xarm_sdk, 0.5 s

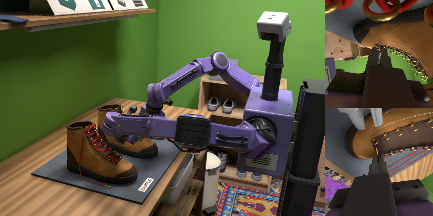R 520 79 108, 28 -24 -93, 92 -23 33, 3. L 542 172 115, 1 -81 -58, 91 -23 33, 12. Base. Camera 58 1267 671, 30 -89 -34, -94 -33 4
right.set_servo_cartesian([520.0, 78.9, 108.2, 160.4, 9.1, 72.9])
right.set_gripper_position(28)
left.set_servo_cartesian([542.4, 171.9, 114.9, 150.3, 47.8, 52.7])
left.set_gripper_position(109)
base.move(0.0, 0.0, 0.0)

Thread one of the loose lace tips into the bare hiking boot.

right.set_servo_cartesian([523.3, 88.0, 104.5, 160.7, 8.6, 72.9])
right.set_gripper_position(0)
left.set_servo_cartesian([540.4, 154.1, 102.9, 150.9, 47.5, 53.7])
